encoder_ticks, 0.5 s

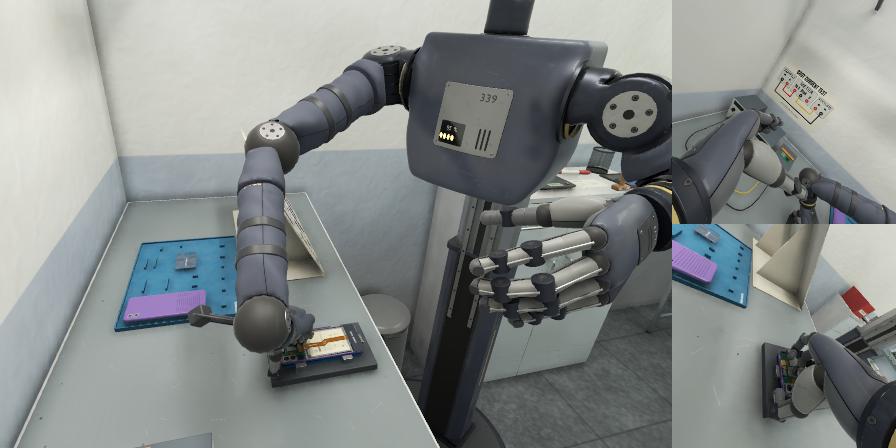R joints 73 3 -113 52 -76 103 17, 463 -107 24, -12 -7 -99, -82 -55 14, 31, tips 16 15 108, 16 79 108, 6 43 75, -9 40 66, -21 39 60. L joints 3 44 13 139 58 -57 83, 471 201 385, 35 -88 -32, -93 -37 -1, 96, tips 15 12 123, 21 -106 124, 4 -106 125, -13 -107 122, -28 -104 102. Torso joints 813. Base. Camera 805 311 555, -67 -60 -45, -69 73 5
2873,2084,760,2639,1183,3224,2237,31,16,15,108,16,79,108,6,43,75,-9,40,66,-21,39,60,2079,2551,2193,3633,2712,1398,2989,96,15,12,123,21,-106,124,4,-106,125,-13,-107,122,-28,-104,102,813,0,0,2048

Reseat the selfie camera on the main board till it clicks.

2869,2079,758,2627,1181,3223,2230,31,16,15,107,15,79,108,6,43,75,-9,40,65,-21,39,59,2080,2551,2192,3632,2712,1398,2989,96,15,12,123,21,-106,124,4,-106,125,-13,-107,122,-28,-104,102,813,0,0,2048
